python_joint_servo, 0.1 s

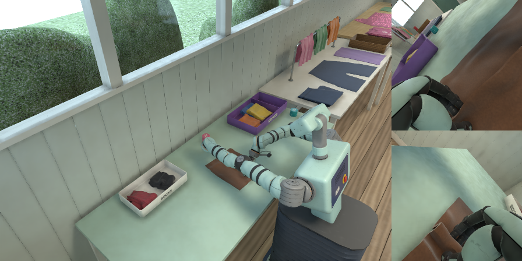R joints 69 44 -58 112 94 -67 8, 438 9 14, 1 6 -100, 8 100 6, 19, tips 13 26 104, 18 56 105, 4 58 105. L joints 95 9 -50 9 131 -90 -58, 651 -9 14, 0 -5 -100, 8 100 -5, 18, tips 13 -26 104, 18 -57 105, 4 -57 105. Torso joints 158. Base. Camera -154 1128 1267, 53 -60 -59, -77 -64 -5
right.servo_j([1.205, 0.761, -1.016, 1.954, 1.646, -1.173, 0.144])
right.gripper.move(0.019)
right.move_thumb(0.013, 0.026, 0.104)
right.move_index(0.018, 0.056, 0.105)
right.move_middle(0.004, 0.058, 0.105)
left.servo_j([1.664, 0.154, -0.878, 0.156, 2.290, -1.575, -1.009])
left.gripper.move(0.018)
left.move_thumb(0.013, -0.026, 0.104)
left.move_index(0.018, -0.057, 0.105)
left.move_middle(0.004, -0.057, 0.105)
torso.move(0.158)
base.move(0.000, 0.000, 0.000)

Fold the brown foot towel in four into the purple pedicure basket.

right.servo_j([1.201, 0.761, -1.017, 1.951, 1.645, -1.171, 0.139])
right.gripper.move(0.002)
right.move_thumb(0.014, 0.038, 0.100)
right.move_index(0.017, 0.047, 0.102)
right.move_middle(0.004, 0.053, 0.103)
left.servo_j([1.649, 0.167, -0.884, 0.191, 2.285, -1.567, -0.995])
left.gripper.move(0.000)
left.move_thumb(0.015, -0.040, 0.099)
left.move_index(0.018, -0.046, 0.102)
left.move_middle(0.004, -0.052, 0.103)
